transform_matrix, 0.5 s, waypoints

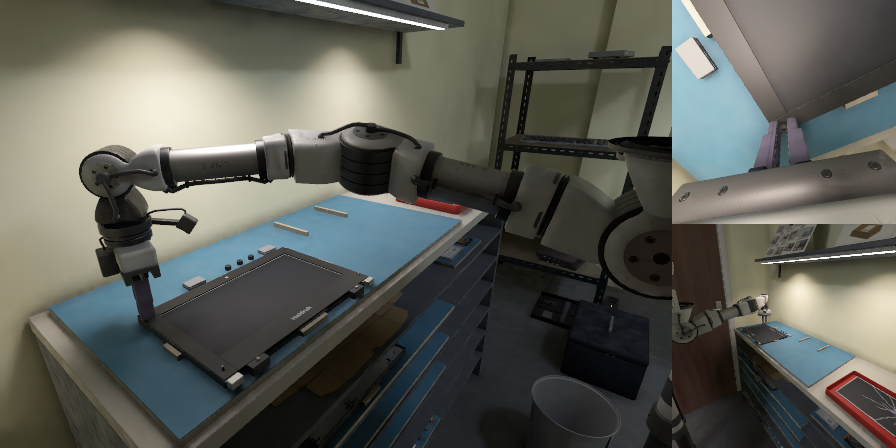R 875 244 42, 0 0 -100, -93 36 0, 11. Base. Camera 345 513 376, 49 -79 -36, -85 -52 -2
matrix: -0.360 -0.933 0.001 0.875 -0.933 0.360 0.002 0.244 -0.002 0.000 -1.000 0.042; gripper: 0.011
base: 0.000 0.000 0.000

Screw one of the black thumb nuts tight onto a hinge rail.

matrix: -0.006 -1.000 0.000 0.876 -1.000 0.006 0.002 0.244 -0.002 0.000 -1.000 0.042; gripper: 0.024
